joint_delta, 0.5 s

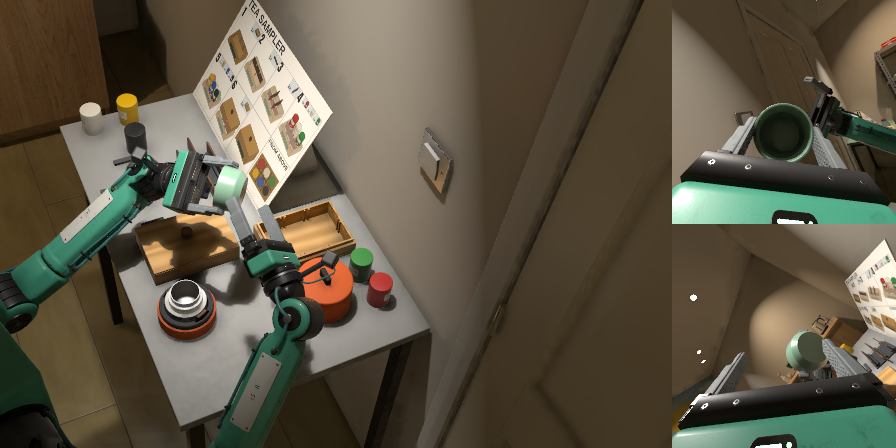R joints 26 7 -11 106 -82 54 -2, 603 -21 309, 25 91 32, 66 8 -74, 110. L joints 23 5 -6 99 -66 59 -102, 615 67 279, 21 -86 47, -75 -45 -48, 78. Torso joints 628. Camera 2 -720 1418, 48 41 -78, 72 -69 9

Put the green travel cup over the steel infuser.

R491458499442551501488500 L518451537463583560413490
